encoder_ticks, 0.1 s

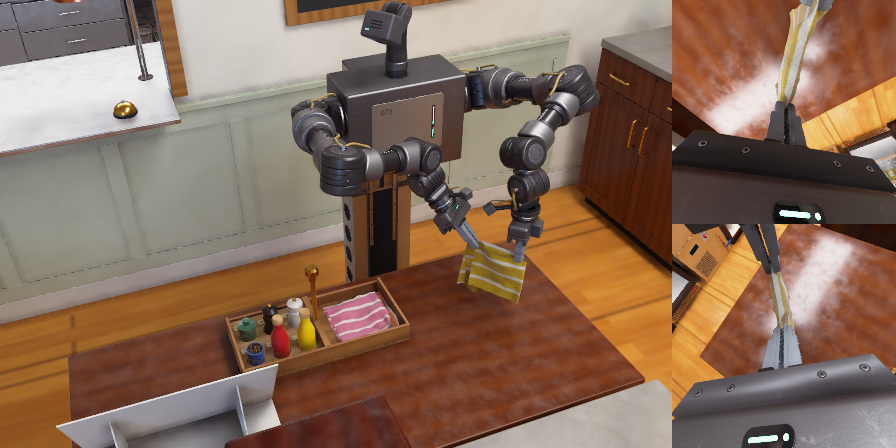R joints 100 10 -99 125 -64 -34 -23, 477 38 196, 48 45 -76, 69 -73 0, 3. L joints 113 11 -118 89 -67 22 31, 562 118 191, 0 0 -100, -69 72 0, 3. Torso joints 766. Base. Camera 1733 -713 1272, -78 24 -57, 32 95 -4
3184,2165,926,3468,1321,1658,1782,3,3330,2174,706,3064,1286,2302,2399,3,766,0,0,2048

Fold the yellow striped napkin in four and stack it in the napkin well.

3199,2169,946,3454,1326,1694,1754,5,3348,2184,711,3061,1271,2320,2400,4,766,0,0,2048
